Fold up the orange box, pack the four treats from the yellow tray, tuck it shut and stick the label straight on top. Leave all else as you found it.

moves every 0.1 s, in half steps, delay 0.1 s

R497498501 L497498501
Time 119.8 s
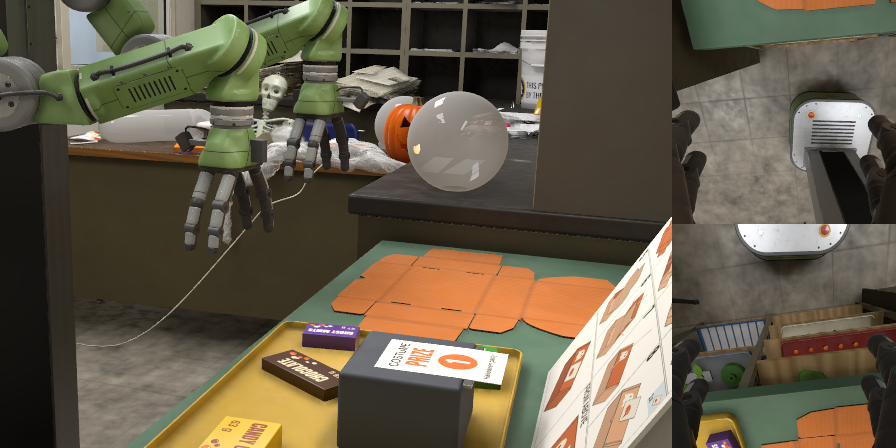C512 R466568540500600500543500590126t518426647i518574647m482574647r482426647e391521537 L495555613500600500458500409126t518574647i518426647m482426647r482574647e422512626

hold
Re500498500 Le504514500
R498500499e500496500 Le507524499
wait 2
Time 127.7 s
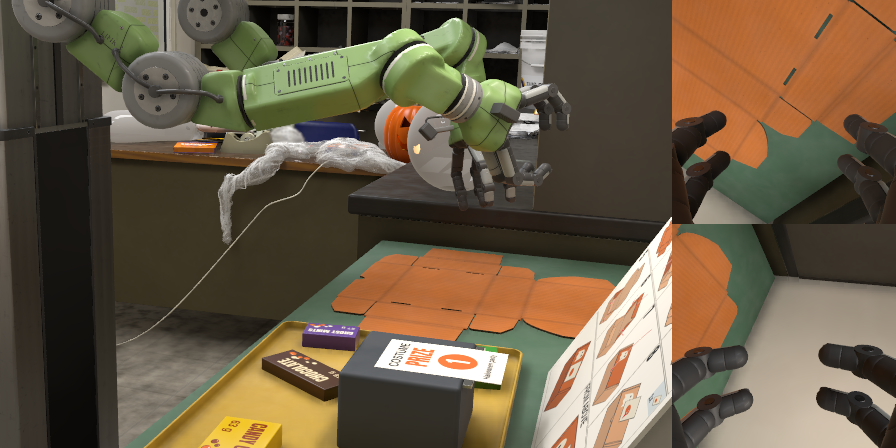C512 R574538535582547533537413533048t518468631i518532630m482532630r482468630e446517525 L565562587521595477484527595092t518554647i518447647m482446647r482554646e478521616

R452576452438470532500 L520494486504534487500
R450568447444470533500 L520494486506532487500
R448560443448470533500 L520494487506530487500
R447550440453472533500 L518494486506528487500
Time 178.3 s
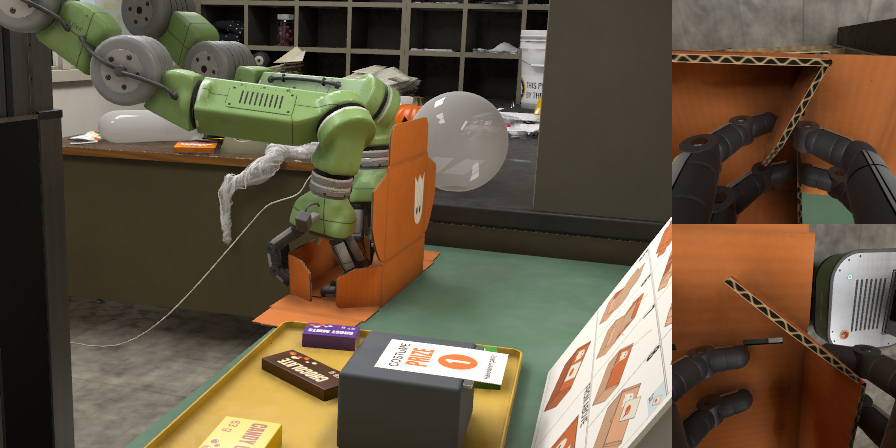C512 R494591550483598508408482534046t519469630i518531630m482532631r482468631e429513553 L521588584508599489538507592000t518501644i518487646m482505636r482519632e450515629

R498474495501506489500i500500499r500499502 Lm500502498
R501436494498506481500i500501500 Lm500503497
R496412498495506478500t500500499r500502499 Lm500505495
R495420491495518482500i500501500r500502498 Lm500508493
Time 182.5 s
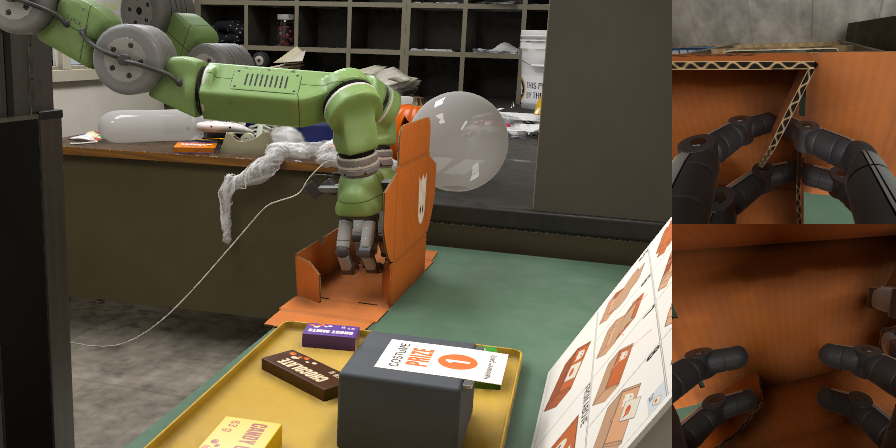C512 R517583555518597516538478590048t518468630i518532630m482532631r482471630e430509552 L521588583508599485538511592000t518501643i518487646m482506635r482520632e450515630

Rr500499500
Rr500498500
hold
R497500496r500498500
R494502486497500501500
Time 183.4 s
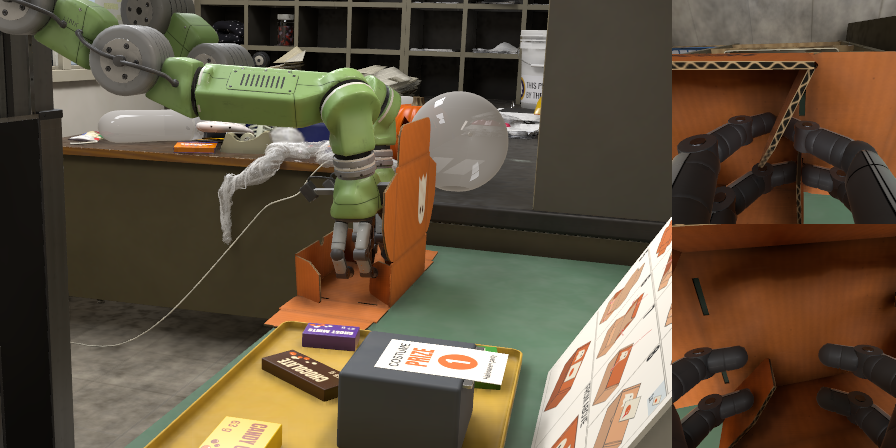C512 R515583548516598512538483591048t518468630i518532630m482532631r482468631e429509551 L521588583508599485538511592000t518501643i518487646m482506635r482520631e450515630

R472440480494500504500e478502500
R458454486496500503500e463514502
R442486483496500503500
R432500480496500503500
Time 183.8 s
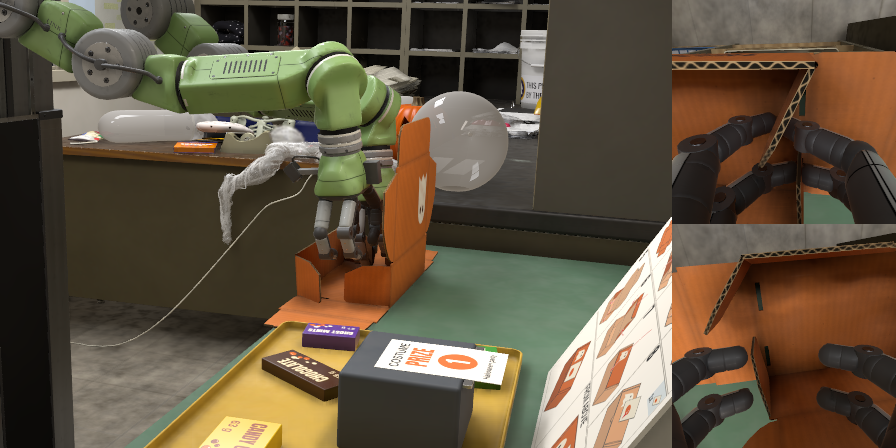C512 R507574541514599506538489592048t518468630i518532630m482532631r482468631e423511550 L521588583508599485538511592000t518501643i518487646m482506635r482520632e450515630

R435506482
R459532489499500502500
R488556501
R510546529502500501500
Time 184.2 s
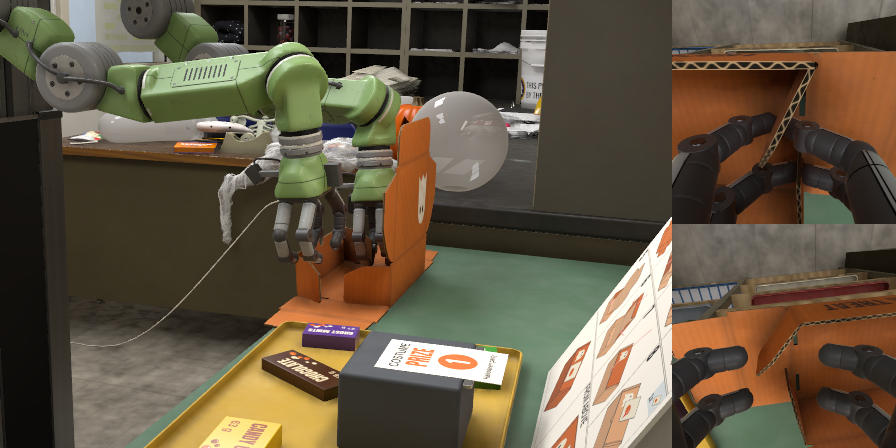C512 R495577537514599504538491592048t518468630i518532630m482532631r482468631e411516551 L521588583508599485538511592000t518501643i518487646m482506635r482520632e450515630

R523518554504500497500
R522504560506500496500
R522500555509500495500
R519498547511500496500
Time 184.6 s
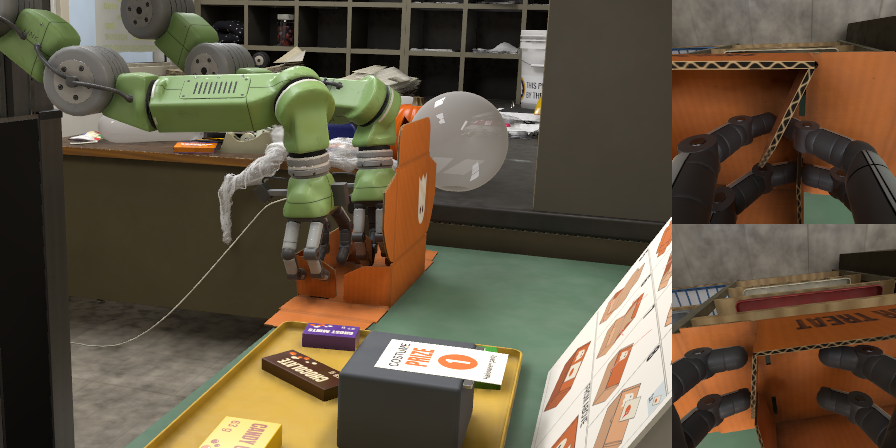C512 R499583546514599507538488592048t518468630i518532630m482532631r482468631e414517553 L521588583508599486538511592000t518501643i518487646m482506635r482520632e450515630

R517498546511500496500t500504499
R516498544511500496500
R515496541509500495500t500503500
R510498525506500496500
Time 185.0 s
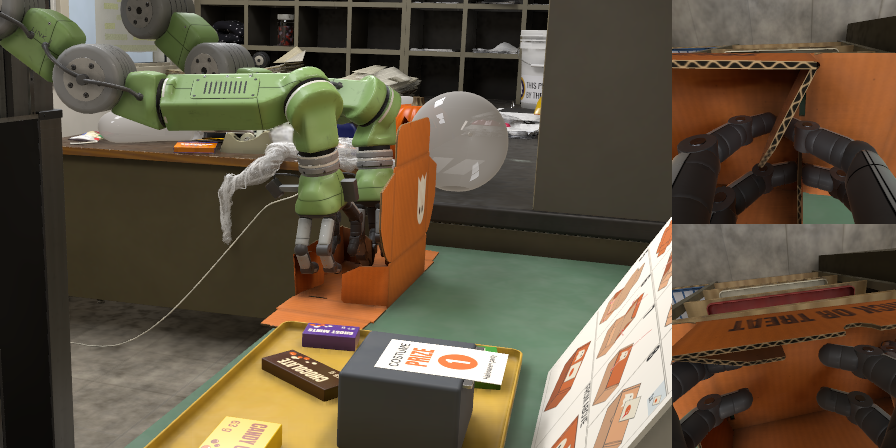C512 R503583556517598514538480591048t518468630i518532630m482532631r482468631e416516554 L521588583508599486538511592000t518501643i518487646m482506635r482520632e450515630

Rt501502500
R498498499
R498498499
Rt500499500
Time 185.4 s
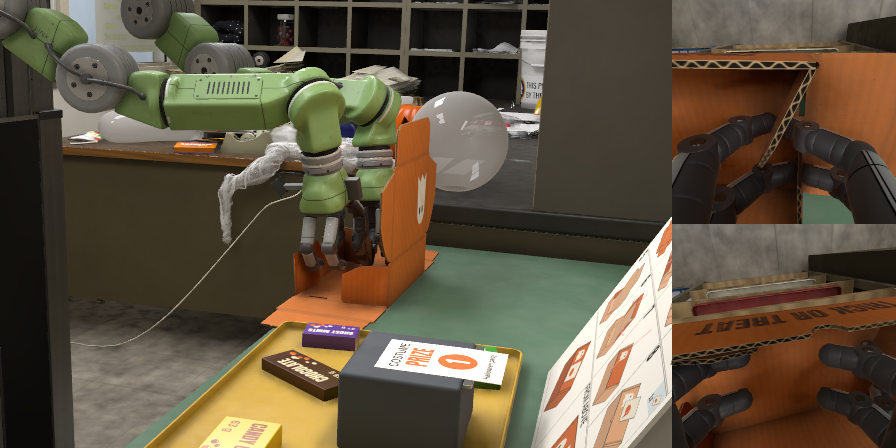C512 R504583560518597517537477590046t519470630i518532630m482532631r482468631e416516555 L521588583508599485538511592000t518501643i518487646m482506635r482520632e450515630

Rt500499500
hold
R497500496
R492502480495500502500
R484502461491500505500t499499500
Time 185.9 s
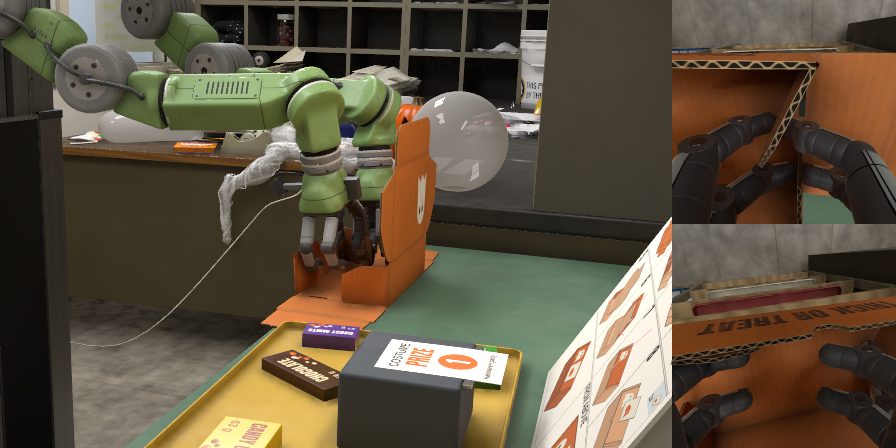C512 R504583559518597516537478590047t519469630i518532630m482532631r482468631e416516555 L521588583508599485538511592000t518501643i518487646m482506635r482520632e450515630

R476500444488500505500
R475494437486500506500t499499500
R487458454489500504500
R497424474493496501500
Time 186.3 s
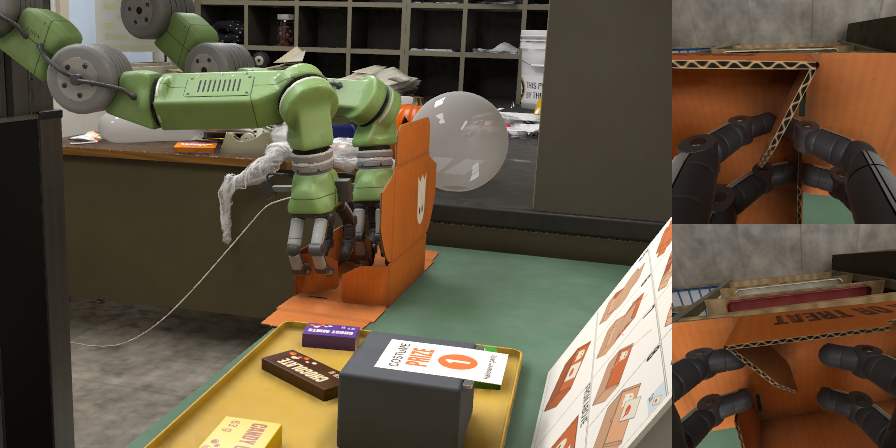C512 R499581547514599508538487592048t518468630i518532630m482532631r482468631e414516553 L521588583508599485538511592000t518501643i518487646m482506635r482520632e450515630

R492436467487476498500
R480468450479454497500
R475482441478442496500t501500500
R474484440476440495500
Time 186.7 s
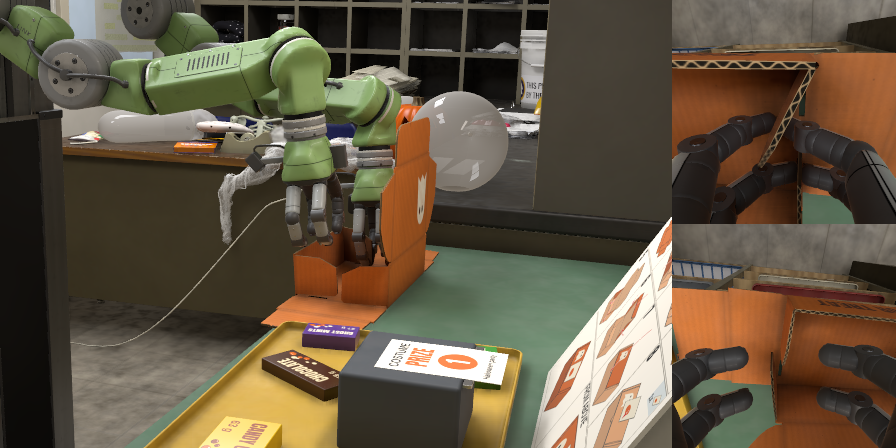C512 R496570538516599500515498599048t518468630i518532630m482532631r482468631e412515552 L521588583508599485538511592000t518501643i518487646m482506635r482520632e450515630

R472484439476442495500
R472488444476444495500
R468502455473444491500
R463520466471444490500
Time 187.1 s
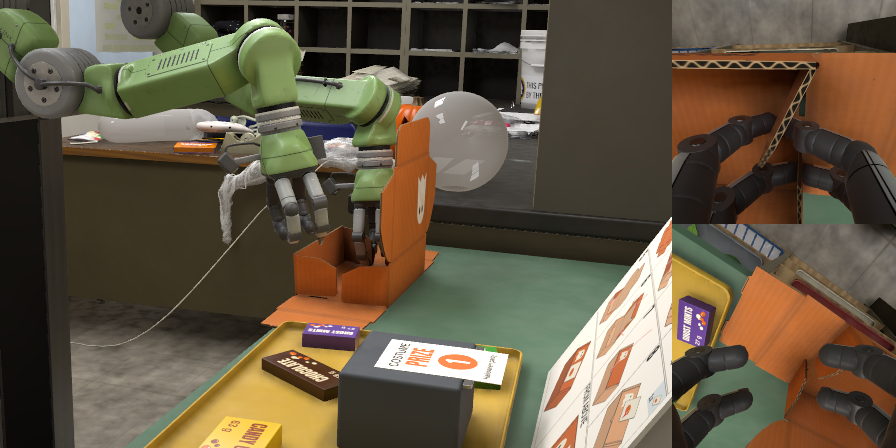C512 R491567525523597491471516594048t519468630i518532630m482532631r482468631e405518551 L521588583508599485538511592000t518501643i518487646m482506635r482520632e450515630

R462526473471444490500
R462526473471444490500
R462528473472442489500
R463534475470444489500
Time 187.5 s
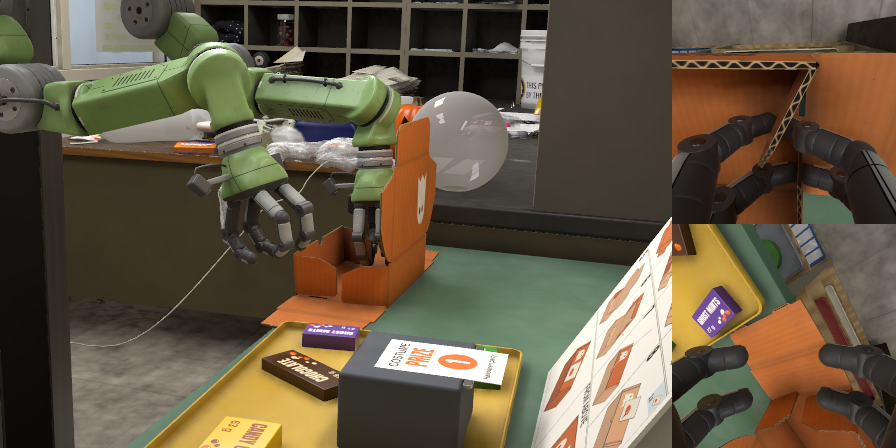C512 R483572518536592483437537568048t519468630i518532630m482532631r482468631e390524554 L521588583508599485538511592000t518501643i518487646m482506635r482520632e450515630

R467556486463450493500
R473572496461458498500
R484550501473476500500
R495518502489492499500
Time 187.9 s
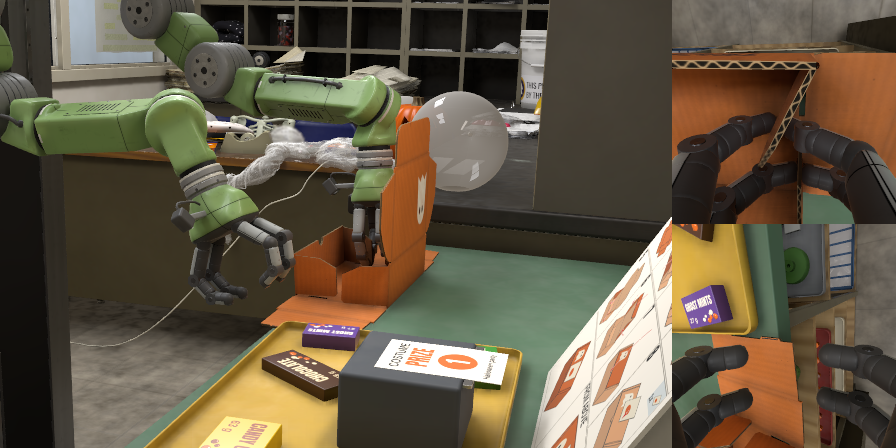C512 R476584515545586475420551531048t519468630i518532630m482532631r482468631e377528559 L521588583508599485538511592000t518501643i518487646m482506635r482520632e450515630

hold
hold
R512530495496496494500 L496516500
R525552490493492488500 L496520500
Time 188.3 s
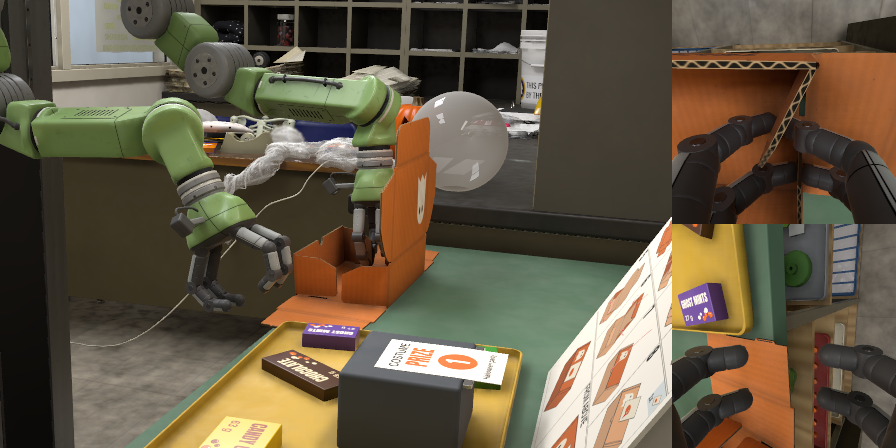C512 R477586515547584474420553528048t519468630i518532630m482532631r482468631e376528559 L521588583508599485538511592000t518501643i518487646m482506635r482520632e450515630

R533538487494494490500 L496522500
R538512485
R543502485
R540496486
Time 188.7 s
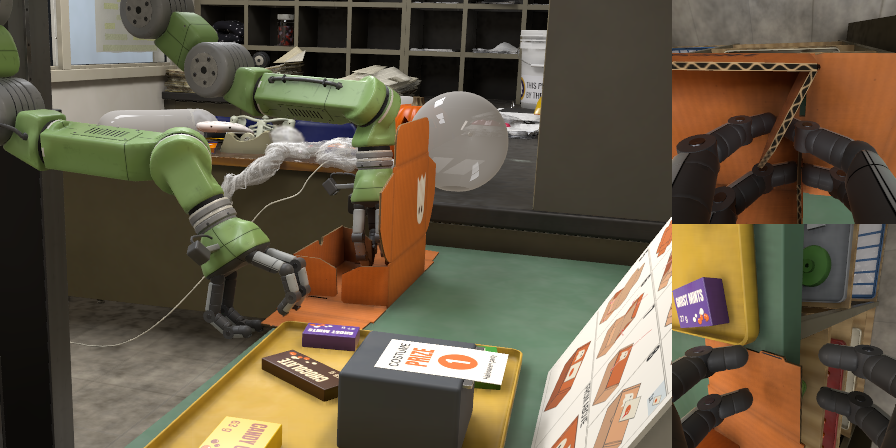C512 R484592512552581473422558524048t519468630i518532630m482532631r482468631e380529558 L521588583508599485538511592000t518501643i518487646m482506635r482520632e450515630

R526474488505500504500
R512452493508500506500
R509440495508500506500
R507440499509500504500m500499500
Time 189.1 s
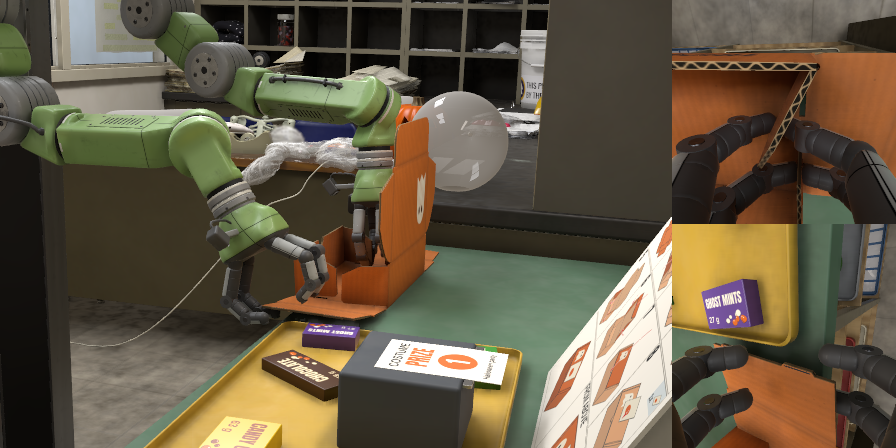C512 R489585510550583476421555526048t519468630i518532630m482533631r482468631e386528555 L521588583508599485538511592000t518501643i518487645m482506634r482520632e450515630

R511440505510500503500
R513442515512502499500m500498499
R516448526516502495500m500497499 Lm500501501
R517458533521504493500 Lm500500502
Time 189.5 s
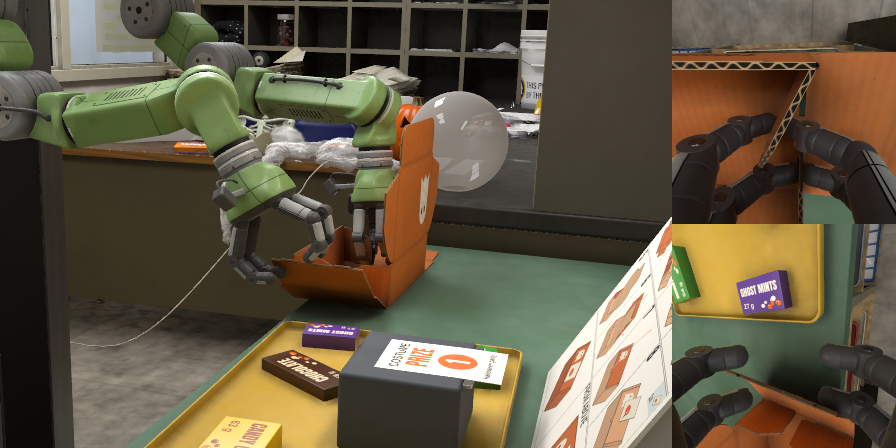C512 R491572513550585482421553531048t519468630i518532630m482533631r482468631e389526554 L521588583508599485538511592000t518501643i518487645m482507633r482521632e450515630

R520466532527508491500m500497499 Lm500501502
R521472530531512491500 Lm500503501
R517484524534516490500 Lm500505498
R518494518534520490500 Lm500508495
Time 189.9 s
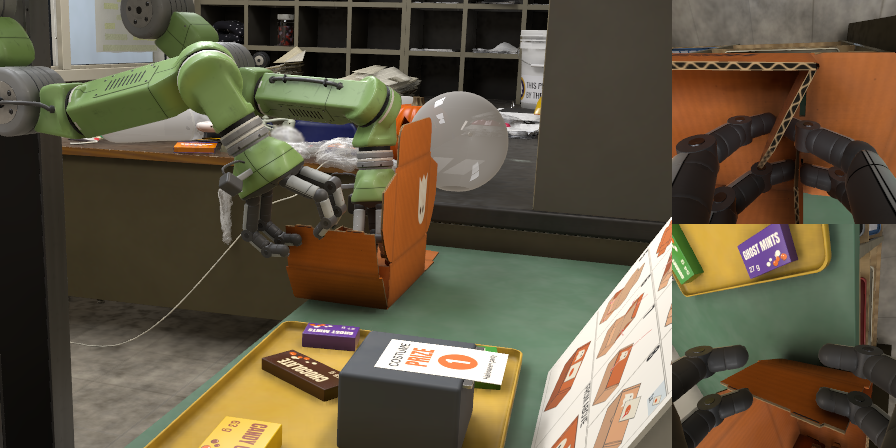C512 R495565520555583495428551547048t519468630i518532630m482531630r482468631e391525553 L521588583507599485538511592000t518501643i518487645m482504637r482519632e451515630

R516500517535524493500
R515500519535526493500
R515500519534528494500
R515502519534528494500
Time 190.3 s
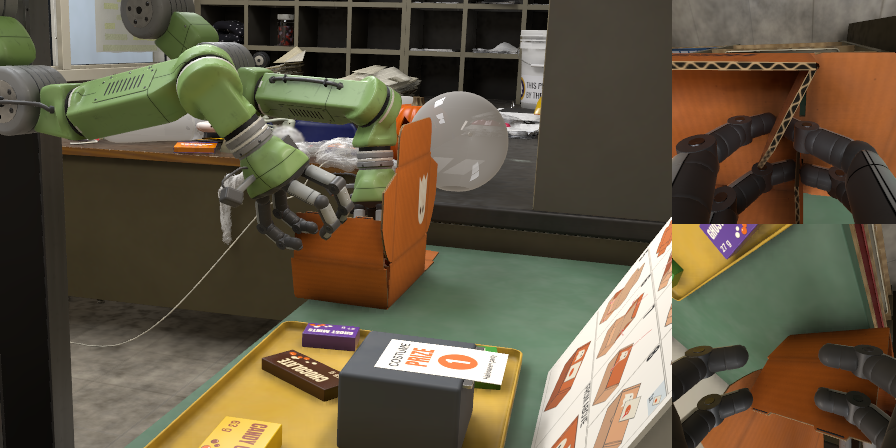C512 R499565524561579506442539571048t519468630i518532630m482530630r482468631e391524552 L521588583507599485538511592000t518501643i518487645m482505637r482519632e451515630

R516504517531530495500
R515504514528532498500m500501500
R516502517525534499500m500501501
R517498520524536501500
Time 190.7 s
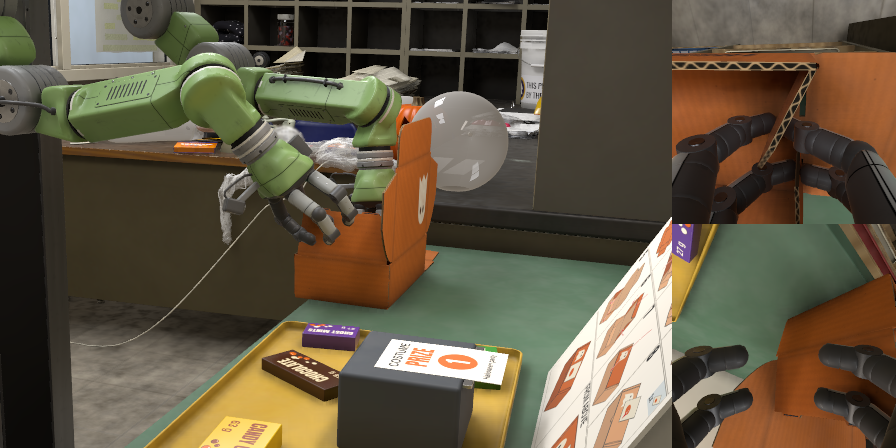C512 R502565528565576509462522590048t519468630i518532630m482530630r482468631e391524553 L521588583507599485538511592000t518501643i518487645m482505637r482519632e451515630

R521488530522536500500m500502501
R526484537520538501500
R524496537518540500500
R522510528515540496500
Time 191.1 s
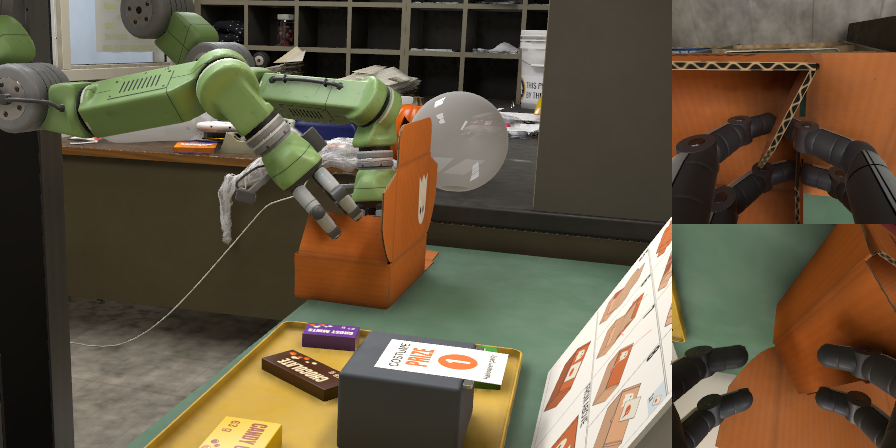C512 R507563534566575502490506599047t519468630i518531630m482532631r482468631e392523554 L521588583507599485538511592000t518501643i518487645m482505637r482519632e451515630

R519526520513542495500
R518536513510542494500i500502501
R519544507504538493500
R521548503496534489500
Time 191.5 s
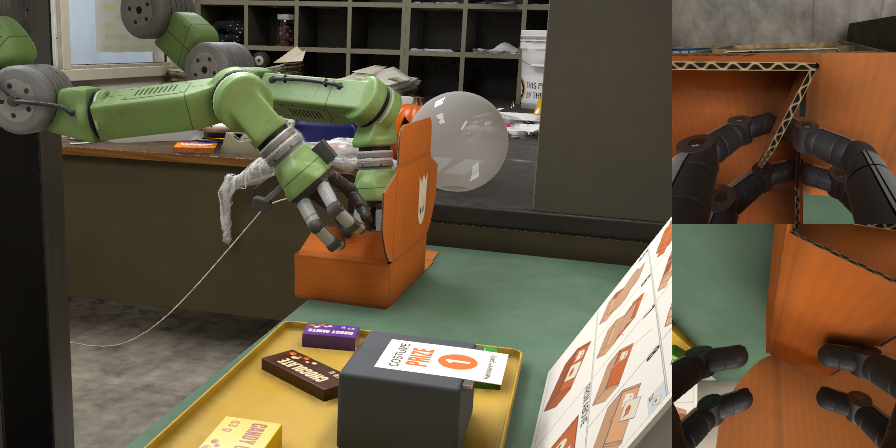C512 R511569538567573488521497598047t519468630i518531630m482532631r482468631e392524556 L521588583507599485538511592000t518501643i518487645m482505637r482519632e451515630

R516554495492524485500
R511554487489512486500
R503536488491504491500
Ri500500502
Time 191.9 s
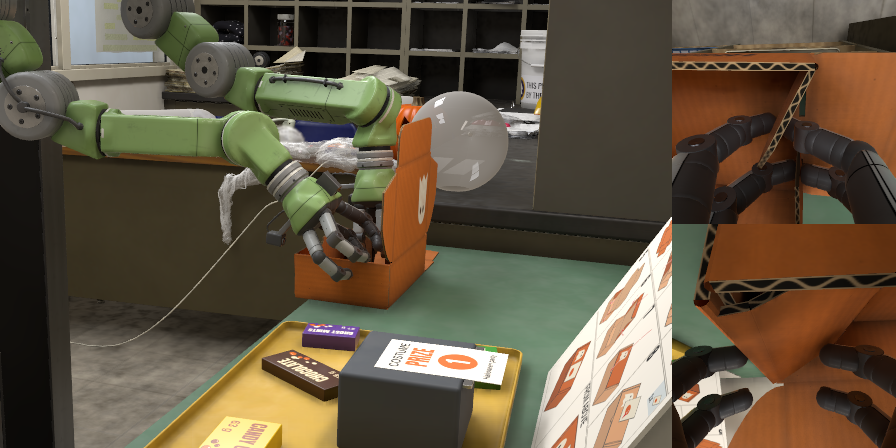C512 R514579536571565474535499594049t519468630i518533630m482532631r482468631e394526557 L521588583507599485538511592000t518501643i518487645m482505637r482519632e451515630

R499506497
hold
hold
R503506495496500503500t500502500m500497499r500503499
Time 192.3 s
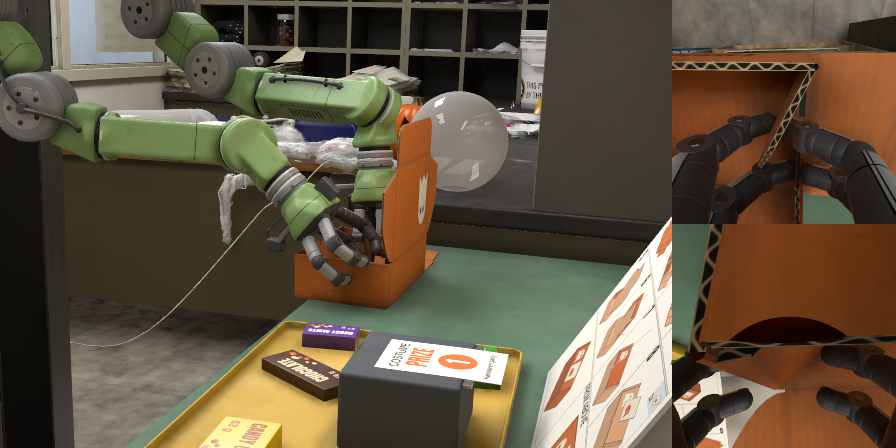C512 R514579536572564473535500594049t519468630i518533632m482532631r482468631e394527557 L521588583507599485538511592000t518501643i518487645m482505637r482519632e451515630

R507510495493500505500t500504500i500499500m500495500r500505500
R509512495490498506500m500495500
R506514496490498506500t500506500m500495500r500505500
R503512495489500504500t500505500m500495500r500505500
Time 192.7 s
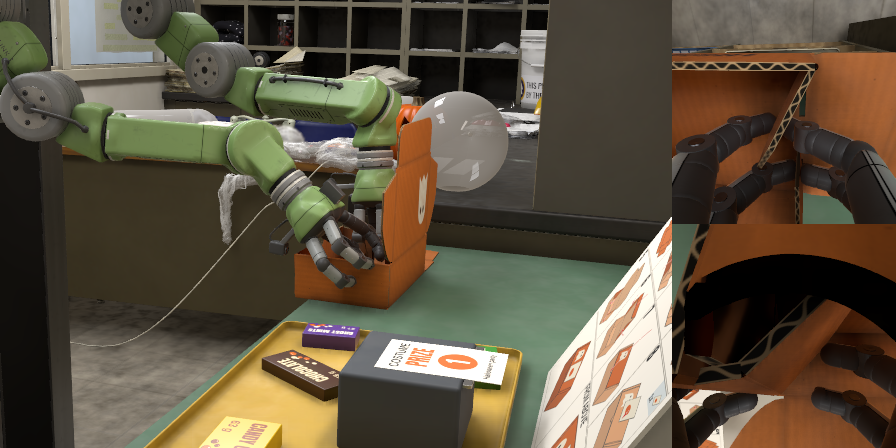C512 R515581536570565471534505594046t519472630i518533631m482528631r482472631e396527557 L521588583507599485538511592000t518501643i518487645m482505637r482519632e451515630

R501512494490500502500m500495500r500505500
R501510494488500501500t500502500m500495500r500505500
R499508493488500501500m500495500r500505500
R499510493488500501500t500501500m500495500r500505500
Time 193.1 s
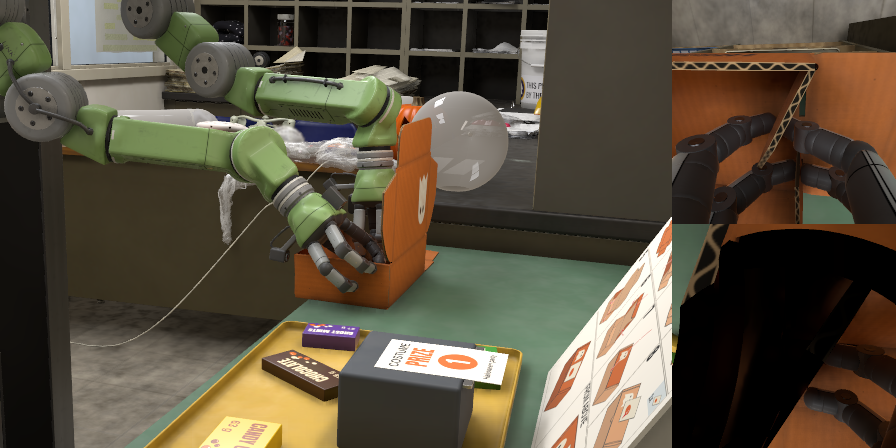C512 R516583535569564465534513593041t519477630i518534631m482522631r482478631e397527557 L521588583507599485538511592000t518501643i518487645m482505637r482519632e451515630

R499510493488500501500t500502500m500495500r500505500
R500506496t500502500m500495500r500505500
Rt500503500m500495500r500505500
Rt500503500m500499500r500505500
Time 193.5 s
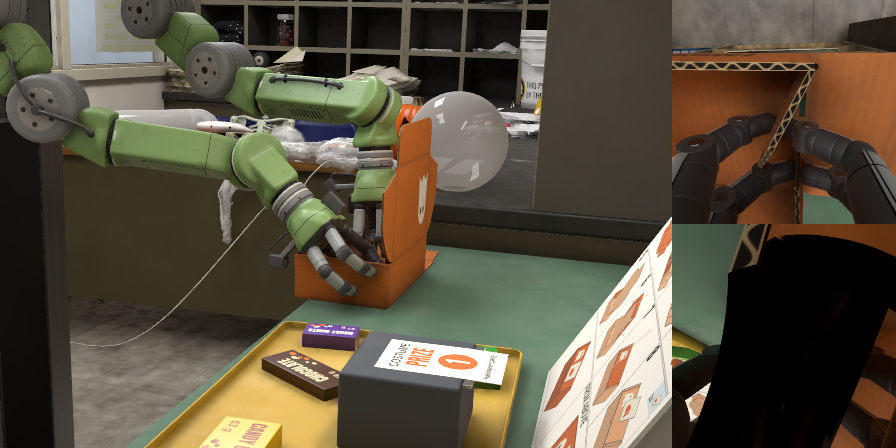C512 R515584534569562462534519592039t519479631i518534632m482517631r482484631e398527558 L521588583507599485538511592000t518501643i518487645m482505637r482519632e451515630

Rt500503500m500500499r500502500
Rt500503500r500500499
Rt500503500
hold
Rt500503500
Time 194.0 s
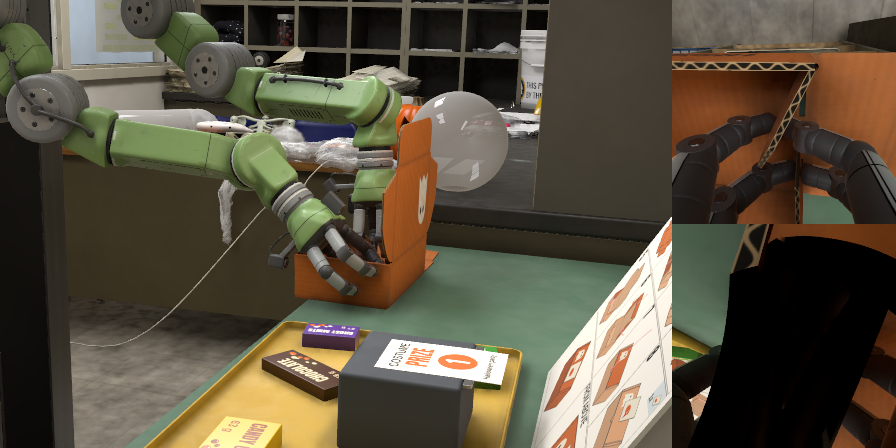C512 R515584534569562462534519592035t519483631i518534632m482517630r482485631e398527558 L521588583507599485538511592000t518501643i518487645m482505637r482519632e451515630

hold
hold
Rt500502500
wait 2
Rt500501500
hold
Rt500501500
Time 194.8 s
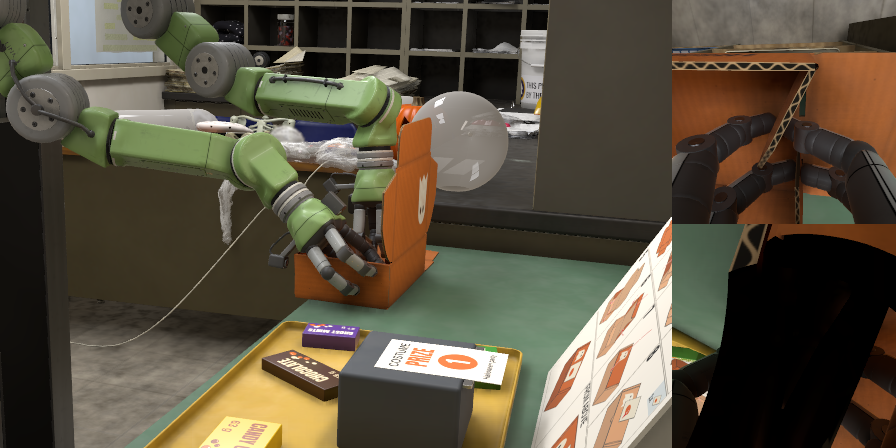C512 R515584534569562462534519592030t519488631i518534632m482517630r482485631e398527558 L521588583507599485538511592000t518501643i518487645m482505637r482519632e451515630

hold
Rt500501500
hold
Rt500501500
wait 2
Rt500498500
Rt500499498i500493498m500495498r500505497
Rt500504496i500486496m500489495r500511494
Rt500509494i500479492m500483491r500517490
Ri500479492m500483490r500518490
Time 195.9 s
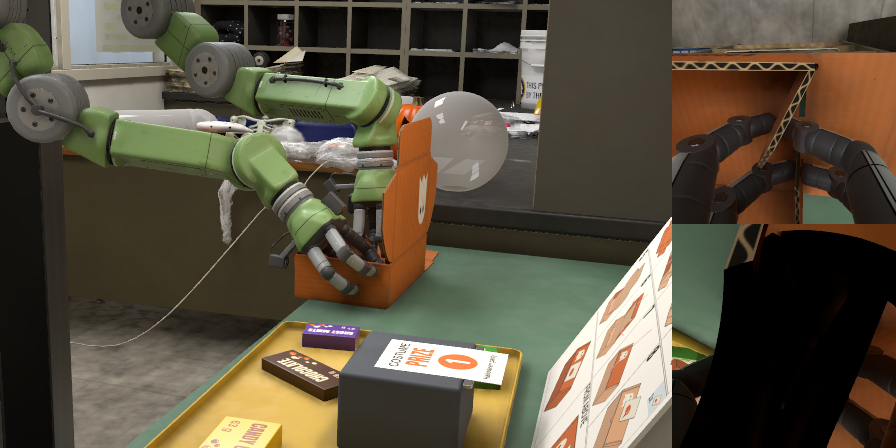C512 R515584534569562462534519592027t519489629i518532631m482516630r482486630e398527558 L521588583507599485538511592000t518501643i518487645m482505637r482519632e451515630

hold
Rt499507496m500484490r500519489 Li500509498m500503496
Ri500489495m500484490
Ri500492497m500486492 Lm500504496
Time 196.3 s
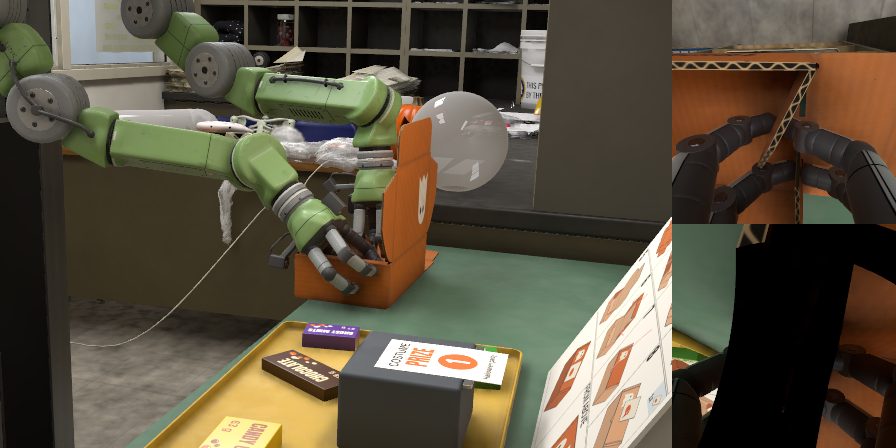C512 R515584533569562462535519592010t519493627i518519627m482512628r482489629e398527558 L521588583507599485538511592000t518501643i518487645m482505637r482519632e451515630

Ri500496499 Lm500507495
Ri500495499 Lm500509493
Ri500495498 Li500506500m500510493
hold
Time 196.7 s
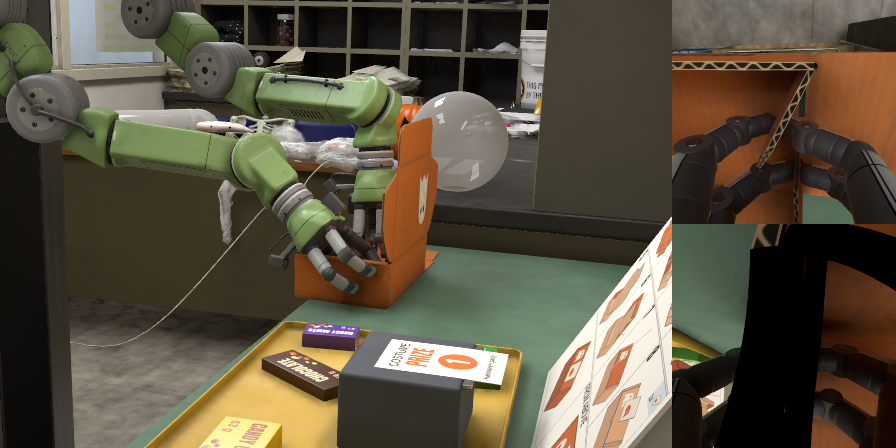C512 R515584533569562462534519592007t518494627i518516626m482512628r482489629e398527558 L522588583507599485538511592000t518500643i518486645m482504636r482519632e451515630

hold
R501500503503500499500
R501500503509500495500
R501500503513500495500
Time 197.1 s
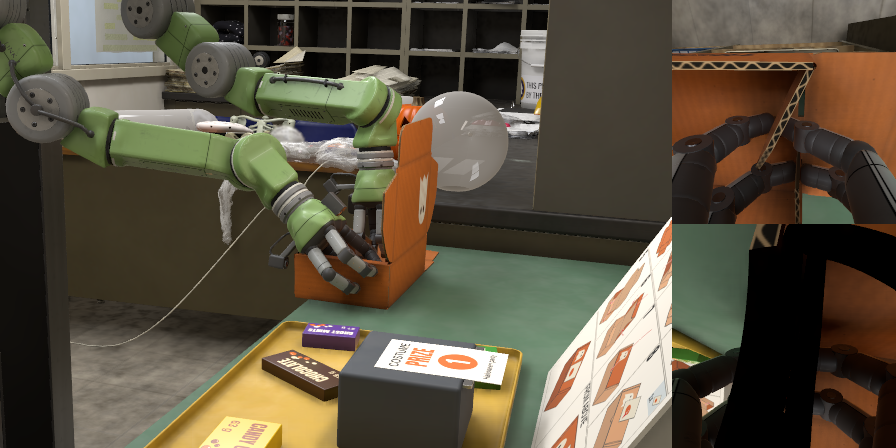C512 R515584533569562463534518592007t518494627i518516626m482512628r482489629e398527557 L522588583507599485538511592000t518500643i518486645m482505635r482519632e451515630

R501500503516500495500t501505496
R501500503514500494500
R501500503514500494500i500498499r500514490
R501498503516496495500 L496516500
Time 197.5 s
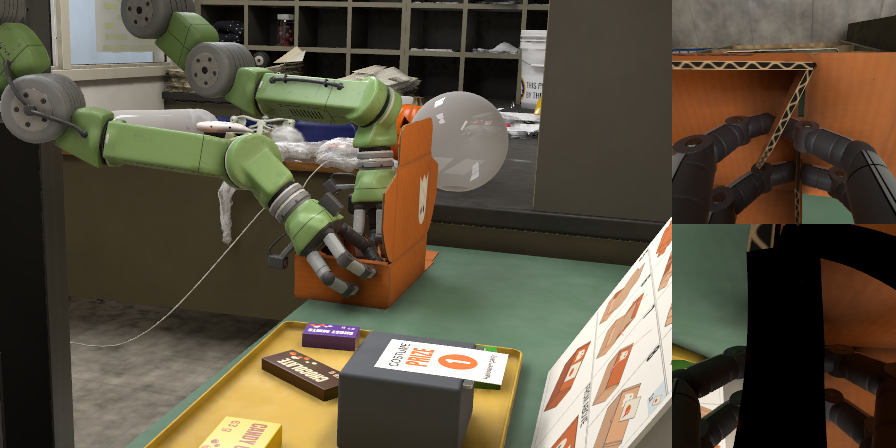C512 R515584533571563469535506594006t519493627i518514626m482512629r482491629e396527557 L522588583507599485538511592000t518500643i518486645m482505635r482519632e451515630

R501498503516492495500r500513491 L496514500
R501498503514488494500 L496510498
R501498503514486494500 L496506498
R500498504514486494500 L497502496
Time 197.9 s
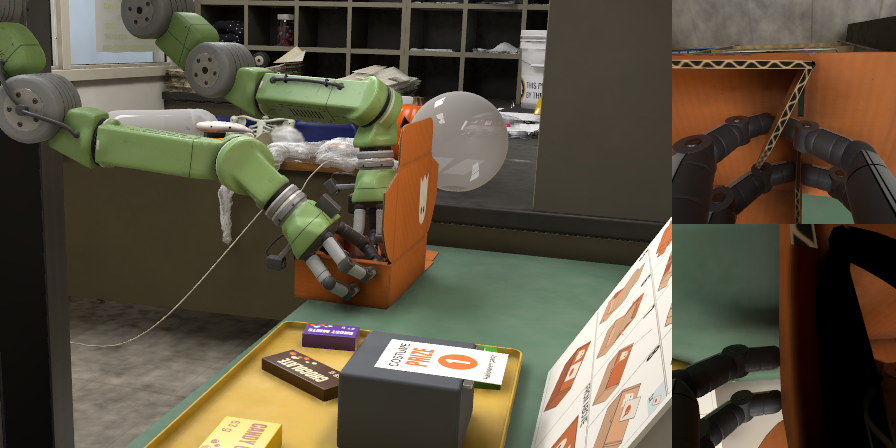C512 R515584533575563481529495596007t519492627i518514626m482513629r482491628e394527556 L522588584507599486538511592000t518499643i518485645m482505635r482519632e451515630

R500498504512488493500 L497498496
R500496504510490494500i500497498m500484489r500512492 Lm500503499
L499498497i500505499m500504498
Lm500506496
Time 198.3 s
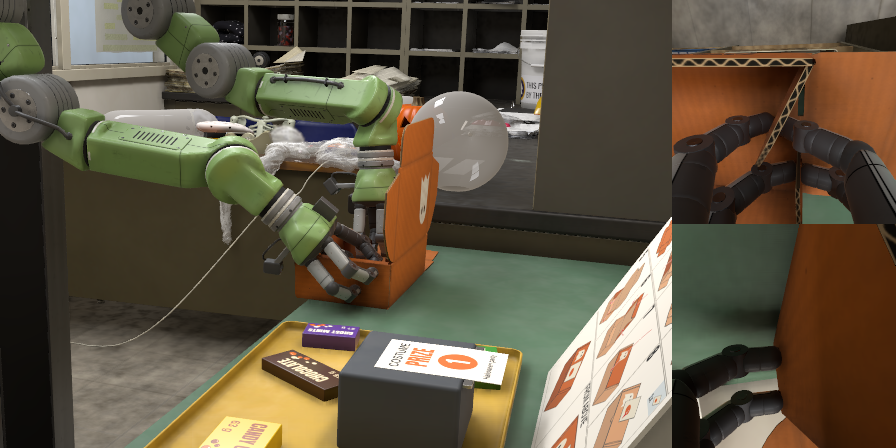C512 R516584534578562493519487597007t519492627i518515626m482513630r482492628e393527555 L522588584507599486538510592000t518499643i518485646m482505636r482519632e450515630

Lm500509494
Li500507498m500510492
hold
hold
R498506504494510504500t499503499i500500499m500487491r500508496
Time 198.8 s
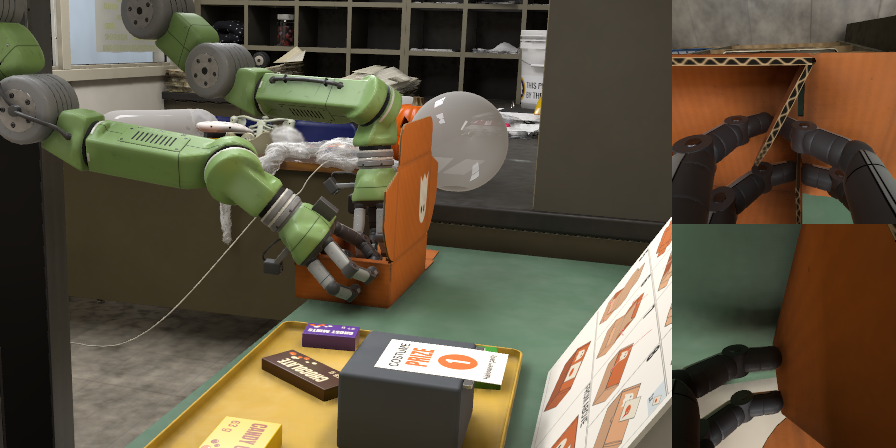C512 R516584534579561493519487597007t519492627i518515626m482513630r482492628e393527555 L522588584508599486538510592000t518499642i518484646m482505636r482520632e450515630

R498510504486518506500t499502500i500502500m500490493r500505498
R497514505481520506500t500500501i500504501m500492495r500503499
R497518505481518506500i500506503m500493496r500502500
R498520504488514505500t500500501i500506503m500495498r500501500
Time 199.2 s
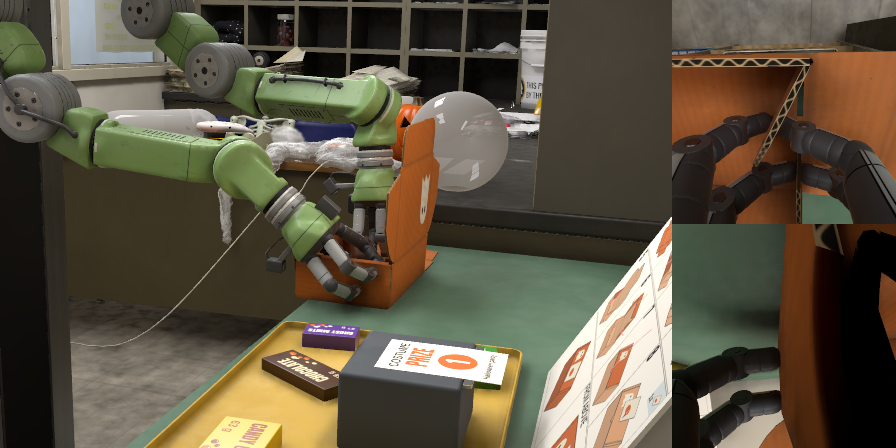C512 R516585533575563479529497596009t518491627i518517626m482512628r482491628e394527556 L521588584507599486538510592000t518498642i518483646m482505635r482520632e450515630

R497520501m500497499
R496524500500504500500
R496528500501504498500t500500499i500502500r500503498 L500498496
R496532500500502496500t500500499m500498499
